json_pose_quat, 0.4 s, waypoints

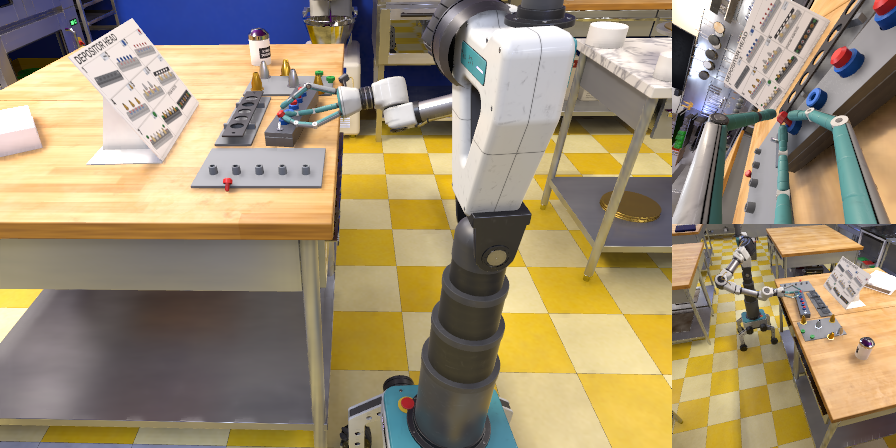R 372 -571 966, 99 1 -16, -16 -2 -99, 20, tips 0 -20 200, 12 7 199, -14 6 199. Base. Camera 280 666 1438, -2 -83 -56, -100 4 -2
{"arm": {"position": [0.372, -0.571, 0.966], "rotation": [0.458, -0.545, 0.532, -0.459], "gripper": 0.020, "thumb": [0.000, -0.020, 0.200], "index": [0.012, 0.007, 0.199], "middle": [-0.014, 0.006, 0.199]}, "base": [0.000, 0.000, 0.000]}

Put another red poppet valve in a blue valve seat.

{"arm": {"rotation": [0.457, -0.546, 0.532, -0.459], "gripper": 0.029, "index": [0.018, 0.010, 0.199], "middle": [-0.019, 0.013, 0.200]}, "base": [0.000, -0.001, 0.000]}
